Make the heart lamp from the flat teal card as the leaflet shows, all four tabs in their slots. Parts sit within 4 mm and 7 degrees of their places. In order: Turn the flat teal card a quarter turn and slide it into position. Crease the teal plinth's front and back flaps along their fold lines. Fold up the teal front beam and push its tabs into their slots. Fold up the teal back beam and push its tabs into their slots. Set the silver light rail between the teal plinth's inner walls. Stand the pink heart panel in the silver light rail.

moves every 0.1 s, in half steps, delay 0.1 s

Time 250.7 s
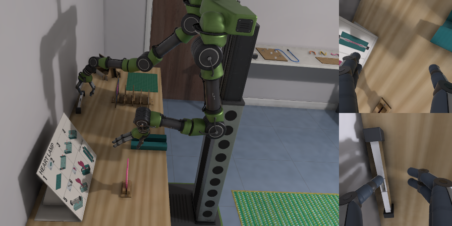C532 R383759704500600500599500512046t500468645i512531647m488531647e482684682 L468751564444582511575546547126t500575645i512426647m488426647e572705556

R502498498
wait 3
R502494488499500510500t500505500i500495500m500495500
R501490474499500522500
R499490449497500538500t500505500i500495500m500495500
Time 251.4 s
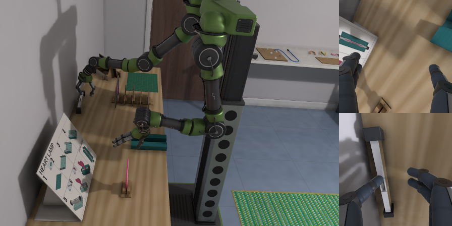C532 R383759704499600500599501512044t500469645i512530647m488530647e482684682 L468751564444582511575546547126t500575645i512426647m488426647e572705556

R495492429496500548500t500503499m500497499
R494500421493500552500t500510497i500492498m500492498
R494508425494500548500t500501500i500499500m500499500
R496516441495500542500t500498501
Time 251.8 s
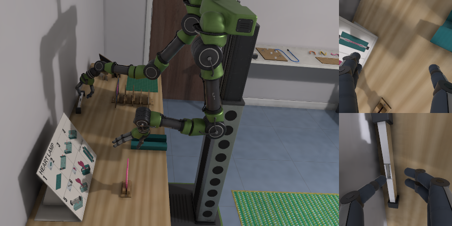C532 R382758694476597497596524512031t500476644i512524646m488524646e495695676 L468751564444582511575546547126t500575645i512426647m488426647e572705556

R497520459496500532500i500503501m500503501
R501518478497500520500
hold
hold
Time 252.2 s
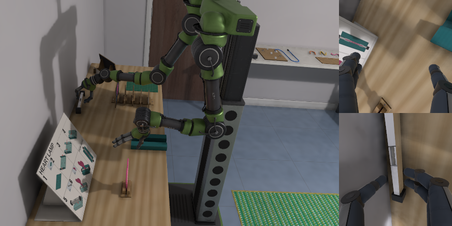C532 R380761686458590495590543511033t500474645i512524647m488524647e502699673 L468751564444582511575546547126t500575645i512426647m488426647e572705556

hold
hold
R488514502t500508500i500495500m500495500
R475530505500498500500t500510500
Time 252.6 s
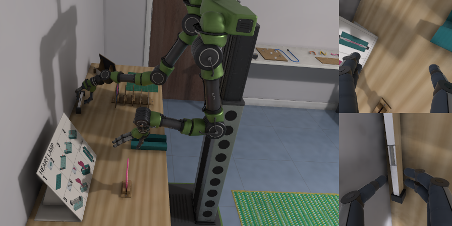C532 R381761686456590495589544511033t500474645i512524647m488525647e503699673 L468751564444582511575546547126t500575645i512426647m488426647e572705556

R473540505t500504500i500495500m500495500
R484538502t500504500i500495500m500495500
R496526501i500495500m500495500
Rt500503499i500498499m500498499
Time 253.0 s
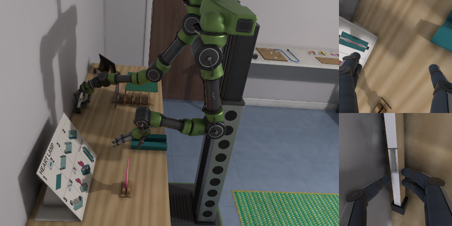C532 R377768686457590494589544512019t500482645i512518647m488518647e497696674 L467751564444582511575546547126t500575645i512426647m488426647e572705556

R504504501t500510495i500493497m500494497
R506504499t500517492i500489495m500489495
R512504500t500518491i500487495m500488495
R524504501t500521490i500484494m500485494
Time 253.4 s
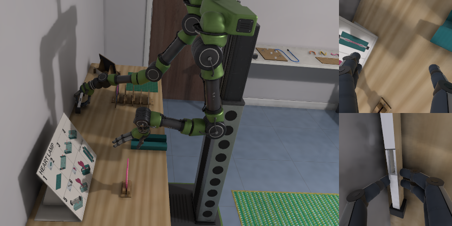C532 R377769687456590494589544512014t500485643i512516645m488516645e496695674 L468751564444582511575546547126t500575645i512426647m488426647e572705556

R538504503t500523489i500482493m500483493
R550504505t500522489m500483493
R554504505t500522489
R552504505
